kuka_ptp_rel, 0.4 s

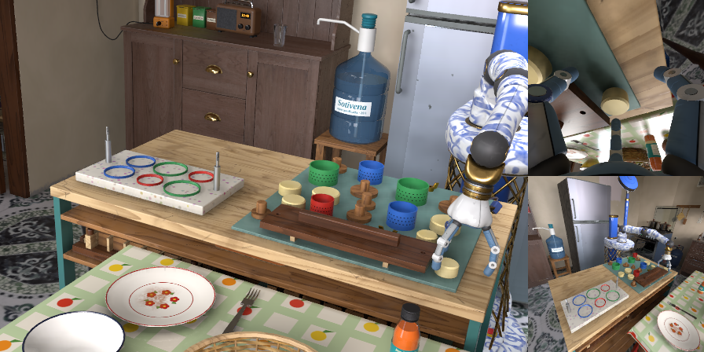R joints -14 81 -36 31 33 66 -35, 742 38 36, 12 -7 -99, 84 54 6, 117, tips 0 -66 146, 58 33 147, -58 33 147. Torso joints 566. Base. Camera 2035 160 698, -84 -38 -38, -44 90 6

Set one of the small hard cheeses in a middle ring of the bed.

PTP_REL {A1 -0.07, A2 0.10, A3 0.05, A4 0.07, A5 -0.01, A6 -0.17, A7 0.05}
GRIP(109.5)
SET_thumb({thumb_x 0.0, thumb_y 5.3, thumb_z -0.5})
SET_index({index_x -3.9, index_y -1.5, index_z 0.2})
SET_middle({middle_x 3.9, middle_y -1.5, middle_z 0.2})
